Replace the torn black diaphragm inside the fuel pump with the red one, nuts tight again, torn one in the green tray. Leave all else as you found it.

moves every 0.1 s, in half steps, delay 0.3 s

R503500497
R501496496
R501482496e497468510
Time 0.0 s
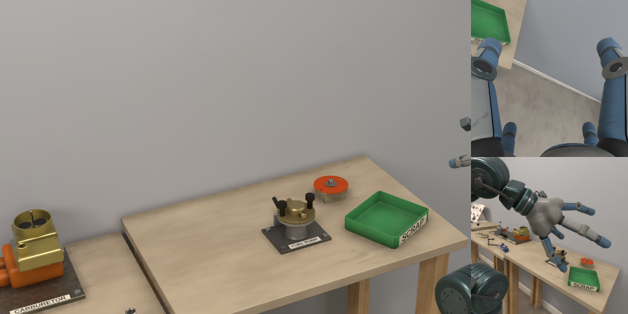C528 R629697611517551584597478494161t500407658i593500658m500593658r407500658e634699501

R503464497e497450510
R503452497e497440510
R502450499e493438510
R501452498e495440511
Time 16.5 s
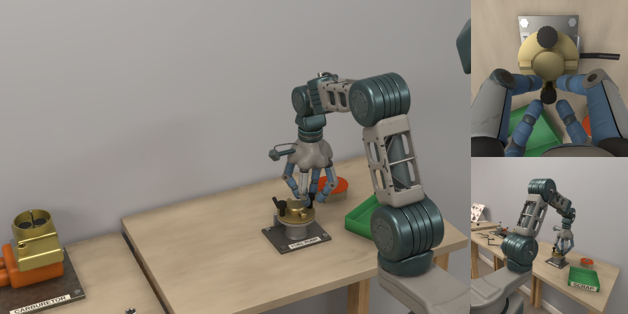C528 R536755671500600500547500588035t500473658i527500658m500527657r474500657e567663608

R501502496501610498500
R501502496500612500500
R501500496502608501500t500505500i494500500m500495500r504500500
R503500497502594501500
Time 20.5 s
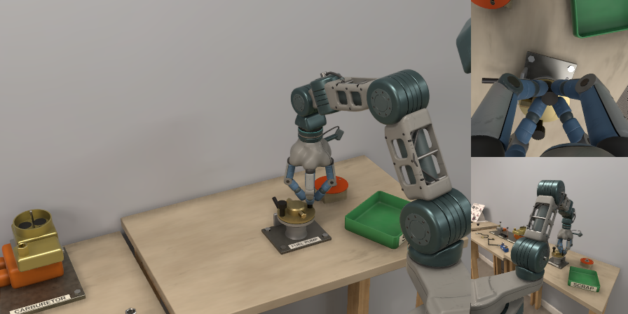C528 R537755672500600500492500400016t500484656i517500657m500519657r482500656e578665614

R499498496500504500500t500522486i464500474m500465476r534500476
R499498496500512500500t500508496i487500493m500487494r513500494
R499498496500526500500t500499500i501500500m500501500r499500500
R499500496500544500500t500497500i503500500m500503500r497500500
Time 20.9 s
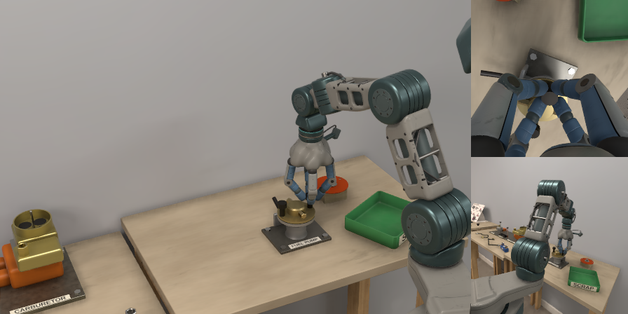C528 R537755672500600500500500400016t500484656i517500657m500519657r482500656e578664614

R499500496500572500500t500495500i504500500m500505500r495500500
R499500496500598500500t500492500i508500499m500507500r492500500e482508512
R501500496500610500500i508500499r495500500
R503502497501612498500m500502500
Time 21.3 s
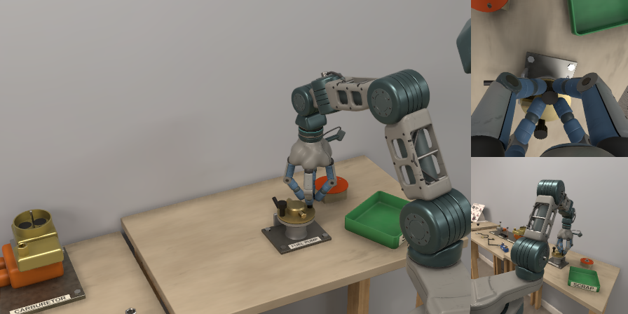C528 R537755671500600500477500403022t500480657i520500658m500522657r479500657e578664614

R503502497501612498500i502500500
R501500496500610500500i499500500
R502500499500610500500
R502500499500612500500
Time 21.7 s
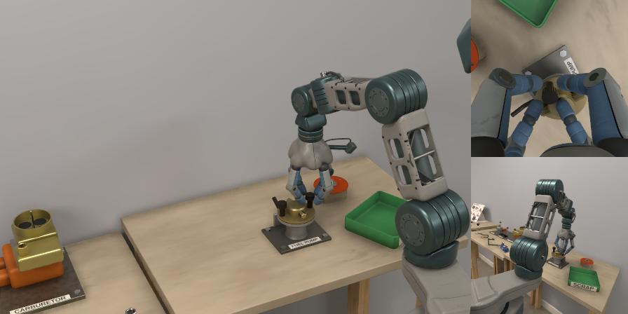C528 R536755671500600500415500448035t500473657i528500657m500527657r474500657e576664613

R501502496500612500500
R501500496500610500500
R501500496500610500500
R501500498500610500500
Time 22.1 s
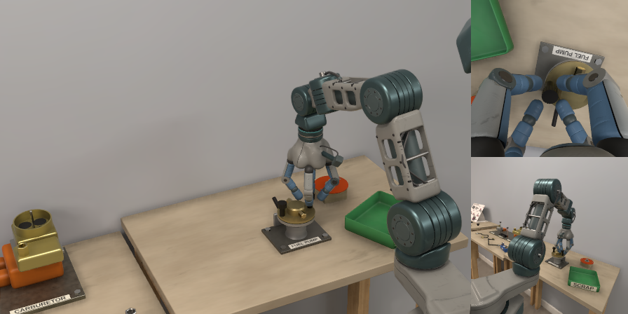C528 R537755671500600500403500525035t500473657i527500657m500526657r474500657e574663612

R501500496500610500500
R501500496500610500500
R501500496500612500500
R501502498501612498500
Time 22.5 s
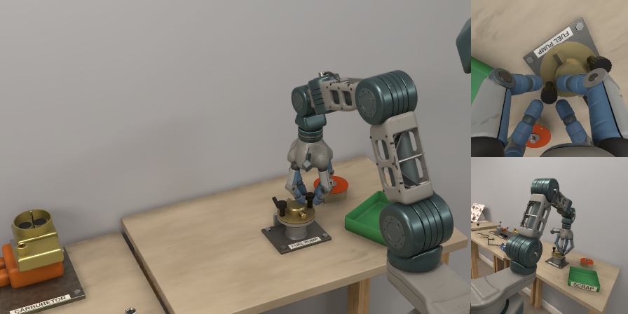C528 R536755671500600500451500587035t500473657i527500657m500526657r474500657e571663610

R502502499501610498500
R503500497502610501500
R503500497502610501500
R501500496500610500500
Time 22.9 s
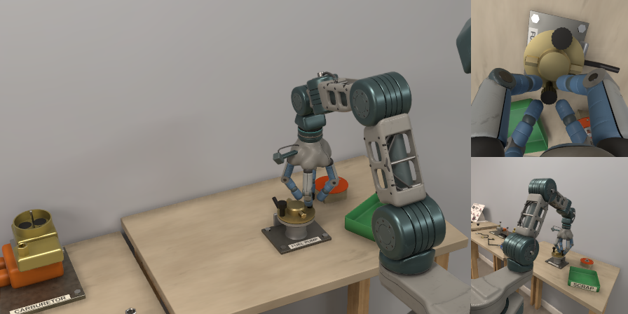C528 R536755671500600499529500596035t500473657i527500657m500526657r474500657e568663609

R501500498500610500500
R501500496500612500500
R501500496500612500500
R501502496500608500500t500504500i496500500m500495500r503500500
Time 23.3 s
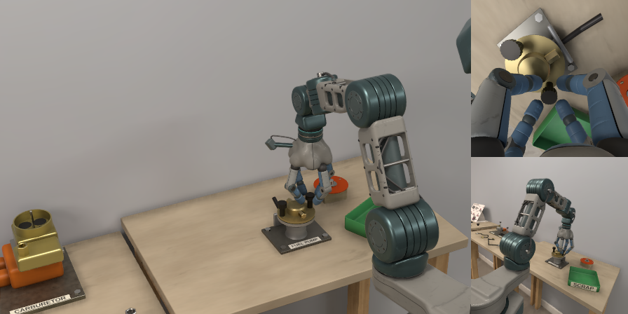C528 R536755671500600500589500546035t500473657i527500657m500526657r474500657e565663607

R503502497500592500500
R503500497501574498500r503500500
R503500497501550498500t500504500i496500500m500495500r503500500
R501500496500528500500i496500500m500495500r503500500
